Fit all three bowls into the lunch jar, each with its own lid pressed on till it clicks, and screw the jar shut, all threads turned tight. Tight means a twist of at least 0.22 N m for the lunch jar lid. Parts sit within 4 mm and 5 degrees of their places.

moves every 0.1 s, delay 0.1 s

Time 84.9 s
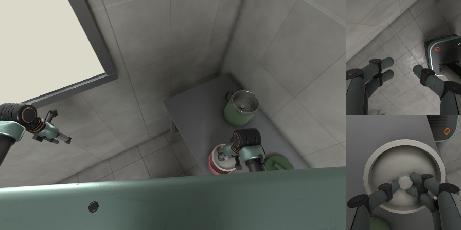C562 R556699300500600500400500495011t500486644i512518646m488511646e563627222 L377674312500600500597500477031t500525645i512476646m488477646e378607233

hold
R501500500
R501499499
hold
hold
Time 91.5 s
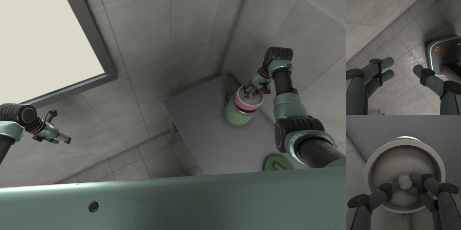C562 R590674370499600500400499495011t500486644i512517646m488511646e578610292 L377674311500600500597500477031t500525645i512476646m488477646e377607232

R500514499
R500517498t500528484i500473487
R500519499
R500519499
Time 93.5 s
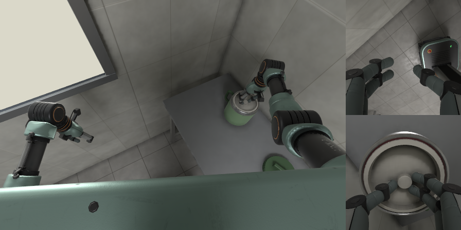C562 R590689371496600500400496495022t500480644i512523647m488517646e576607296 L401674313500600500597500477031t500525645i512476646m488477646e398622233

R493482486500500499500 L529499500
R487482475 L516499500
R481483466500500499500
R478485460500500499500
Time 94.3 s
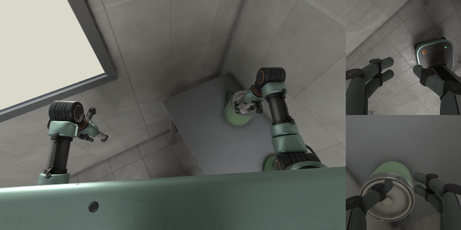C562 R578677348499600500400499495033t500474645i512525647m488525646e579623268 L414674314500600500597500477031t500525645i512476646m488477646e412628235

R482494467
R489496480
hold
hold
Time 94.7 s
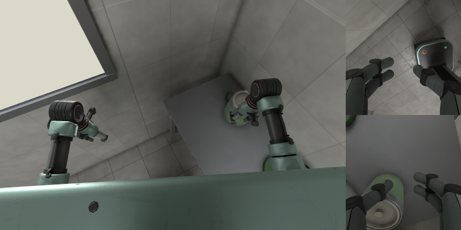C562 R570674335500600501400500495033t500474645i512525647m488525646e577626256 L414674314500600500597500477031t500525645i512476646m488477646e412628235

hold
hold
hold
hold
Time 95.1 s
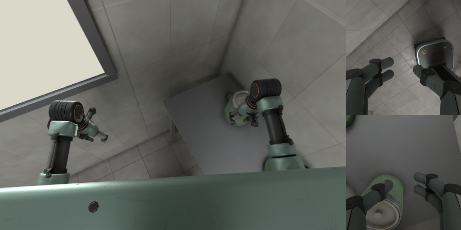C562 R570675335500600500400500495033t500474645i512525647m488525646e577626256 L414674314500600500597500477031t500525645i512476646m488477646e412628235

L499500498
R500499499
hold
hold
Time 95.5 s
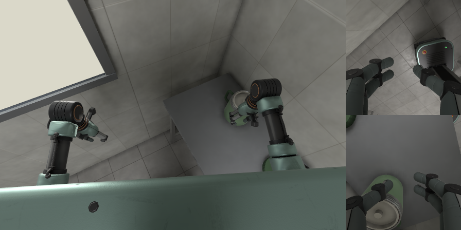C562 R570674335500600500400500495033t500474645i512525647m488525646e577626256 L413674314500600500597500477031t500525645i512476646m488477646e412628235

B501498497
B508492484
B517483466
B525475450
B527471444
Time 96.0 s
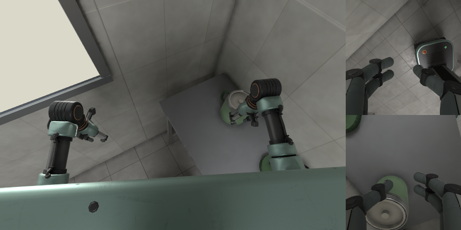C562 R571674336501600501400501495033t500474645i512525647m488525646e579626259 L414675315500600500597500477031t500525645i512476646m488477646e414628237

B526473448
B519480462
B509490481
hold
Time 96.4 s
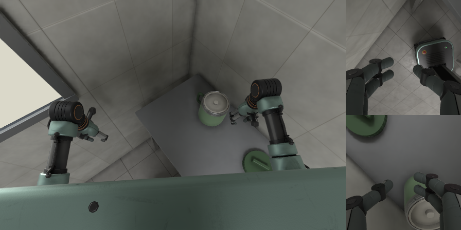C563 R569675334499600500400499495033t500474645i512525647m488525646e575626253 L412674312499600499597501477031t500525645i512476646m488477646e410627232

L493500492
hold
hold
hold
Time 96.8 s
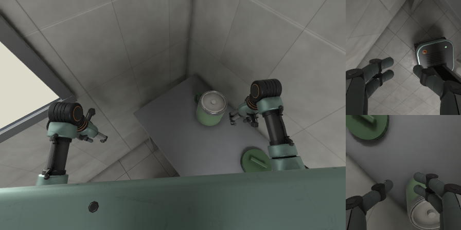C562 R570674335500600501400500495033t500474645i512525647m488525646e578626257 L414674314500600500597500477031t500525645i512476646m488477646e413628236

hold
hold
hold
hold
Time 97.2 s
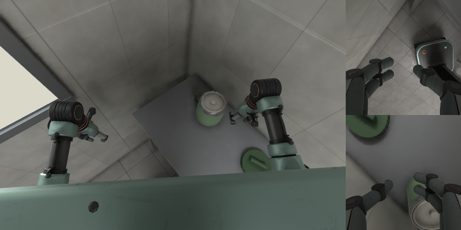C563 R570675335500600500400500495033t500474645i512525647m488525646e576626255 L413674313500600500597500477031t500525645i512476646m488477646e411628234

hold
R506504492t500492500i500508500m500508500
R514510484t500483500i500516500m500516500
R521515474t500476500i500524500m500524500
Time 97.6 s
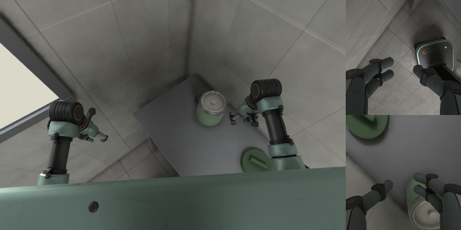C562 R571675334500600500400500495035t500473645i512526647m488526646e578626255 L414675314500600500597500477031t500525645i512476646m488477646e413628235

R524518469t500473500i500528500m500528500
R527520464t500471500i500528500m500529500
R528521463t500474500i500528499m500524500
R529523463t500484500i500519499m500515500
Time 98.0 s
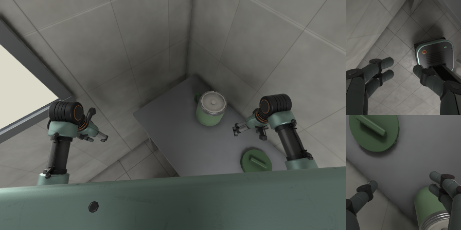C562 R580682322500600500400500495094t500444646i512555647m488555647e589622243 L413674313500600500597500477031t500525645i512476646m488477646e412628235

R528524464m500511499
R528525464t500496500m500506500
R527526466
R523527470
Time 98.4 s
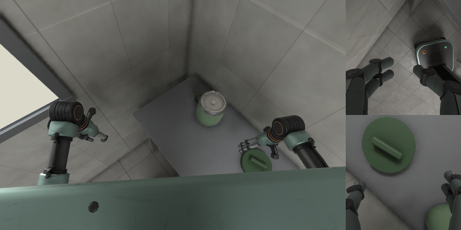C562 R592693307500600500400500495126t500427646i512574646m488573646e602613231 L413674314500600500597500477031t500525645i512476646m488477646e412628235

R519528475
R512525483
R507521489
R502511495
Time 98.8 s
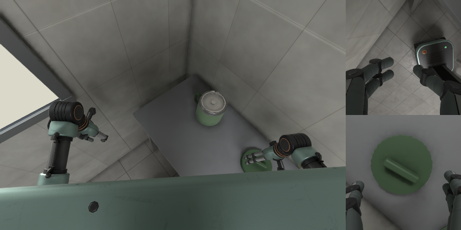C562 R600704297500600500400500495126t500425646i512574646m488574647e603610226 L413674314500600500597500477031t500525645i512476646m488477646e412628235

R500503499
hold
hold
hold
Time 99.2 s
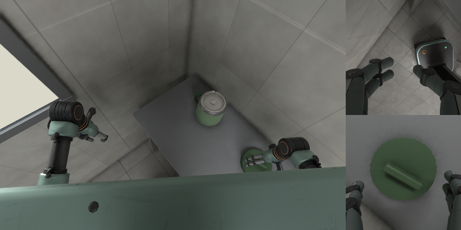C562 R601707296500600500400500495126t500425646i512574646m488574647e602611226 L413674314500600500597500477031t500525645i512476646m488477646e412628235

hold
hold
R499499500
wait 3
Rt500498499i500502500m500501499
Rt500491495i500509496m500509496
Rt500482488i500519490m500519489
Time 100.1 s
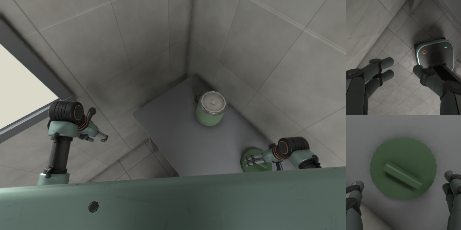C562 R601707297500600500400500495126t500424646i512575646m488575647e602612226 L413674314500600500597500477031t500525645i512476646m488477646e412628235

Rt500476482i500524484m500525484
Rt500480483i500521485m500521485
Rt500488489
hold
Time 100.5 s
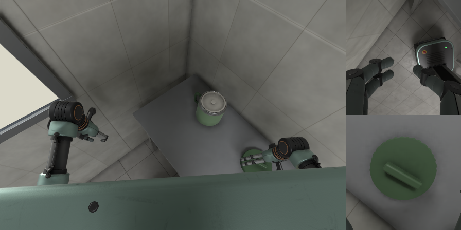C562 R601707297500600500400500495126t500401628i512599632m488599632e602612226 L413674314500600500597500477031t500525645i512476646m488477646e412628235

hold
hold
R500509499t500505504i500494503m500494503
R500520499i500494504
R500526499t500505504i500494503m500495503
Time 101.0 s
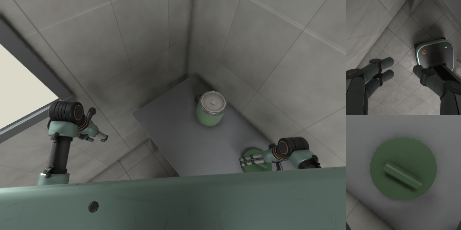C562 R601709297500600500400500495126t500399626i512601630m488601629e601612226 L413674314500600500597500477031t500525645i512476646m488477646e412628235

R500527500t500502502i500499501
R499524499t500506504i500495503m500496502
R499519499t500499500i500499501m500498501
R500511499t500503502i500496502m500495503
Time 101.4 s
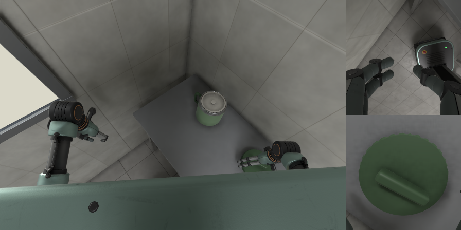C562 R601720297500600500400500495126t500404630i512595633m488596633e594618230 L413674314500600500597500477031t500525645i512476646m488477646e412628235

Rt500499499i500502498m500502499
hold
Ri500503498
Rt500501502i500495504m500495503
Rm500495503
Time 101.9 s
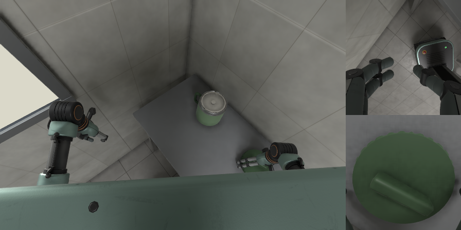C562 R601723297500600500400500495126t500405631i512593634m488595633e592619231 L413674314500600500597500477031t500525645i512476646m488477646e412628235

Rt500503503m500495503
Rt500505504i500494504m500495504
Rt500506504i500494504m500495503
Rt500505504i500494504m500495504
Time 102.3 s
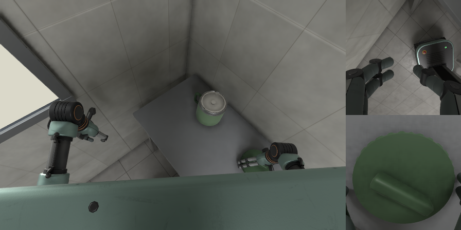C562 R601723297500600500400500495126t500407634i512588638m488590636e592619231 L413674314500600500597500477031t500525645i512476646m488477646e412628235

Rt500505504i500495504m500495504
Rt500504503i500495503m500496503
Rt500505504i500494504m500494504
Rt500505503i500499500m500493504
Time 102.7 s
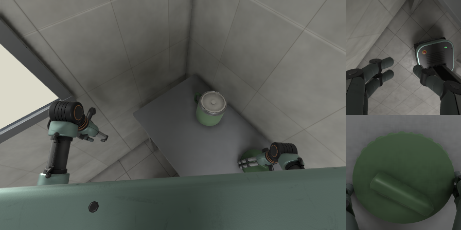C562 R601723297500600500400500495126t500413638i512583642m488584641e592619231 L413674314500600500597500477031t500525645i512476646m488477646e412628235

Rt500501501
Rt500507503i500492503m500495502
Rt500520508i500480507m500485505
Rt500534511i500470510m500474508
Rt500539510i500467509m500470508
hold
Rt500538510
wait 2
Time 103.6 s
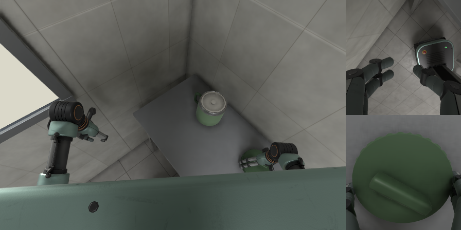C562 R601722297500600500400500495126t500417641i512579644m488579643e593619231 L413675314500600500597500477031t500525645i512476646m488477646e412628235

R499497499
R499492499
R499482501500500500500
R498472502
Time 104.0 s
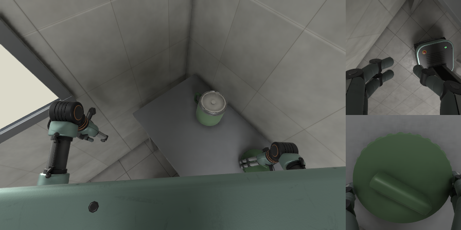C562 R600720297500600500400500495126t500417641i512579644m488579643e593619230 L413674314500600500597500477031t500525645i512476646m488477646e412628235

R494462508500497500500
R489455514500493500500
R483455522500491500500
R478459528500490500500
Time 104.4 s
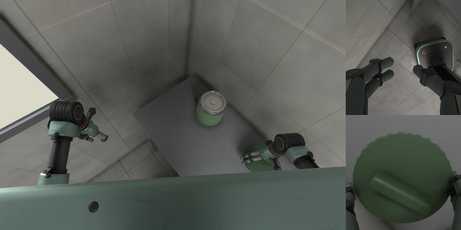C562 R597705301501600500401501488126t500417641i512579644m488579643e599614228 L413674314500600500597500477031t500525645i512476646m488477646e412628235

R475464534500489500500
R473468537499489500500
R470471540499489500500
R469475540500490500500
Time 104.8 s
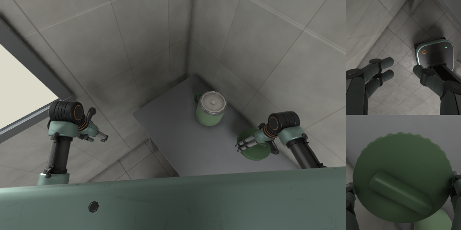C562 R587690316501600500404500473126t500417641i512579644m488579643e596618236 L413674314500600500597500477031t500525645i512476646m488477646e412628235

R469478540500490500500
R468480542500489500500
R469482542500489500500
R467483543501489500500
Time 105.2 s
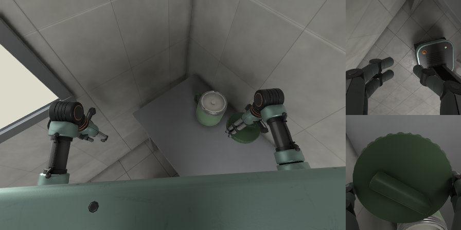C562 R574682333501600499409500459126t500417641i512579644m488579643e581625252 L413674314500600500597500477031t500525645i512476646m488477646e412628235

R468485543501490500500
R468487543500490500500
R468489543500490500500
R467492544500489500500i500467509
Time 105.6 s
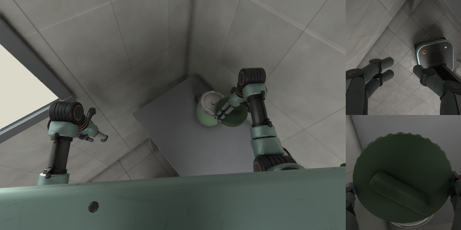C562 R561676351501600499416500446126t500417641i512579644m488579643e565625270 L413674313500600500597500477031t500525645i512476646m488477646e412628235

R470500540501490500500
R473508535501491500500
R482515523501493500500
R491517512501494500500
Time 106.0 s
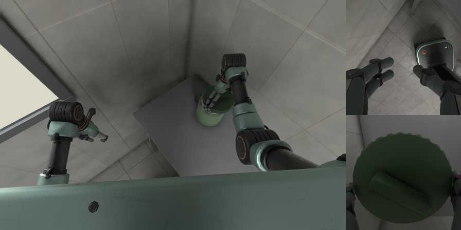C562 R549678367501600499424500435126t500417641i512579644m488579643e553618286 L414675313500600500597500477031t500525645i512476646m488477646e412628234

R498512503
R500504500
hold
hold
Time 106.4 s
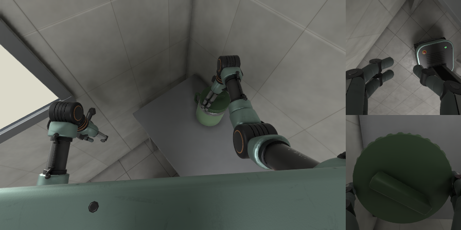C562 R548682370501600500427501432126t500417641i512579644m488579643e551616290 L413674313500600500597500477031t500525645i512476646m488477646e412628234

R499499498500500501500
R499500497
R500502497
R500504498
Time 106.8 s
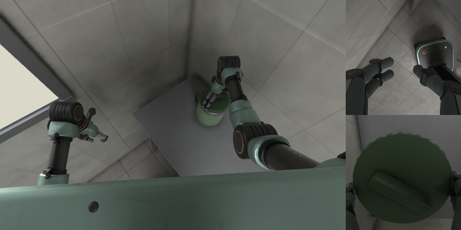C562 R547683369500600500427500432126t500417641i512579644m488579643e551616290 L413675313500600500597500477031t500525645i512476646m488477646e412628234

R500506499
R500507499
R501507499
R501507499
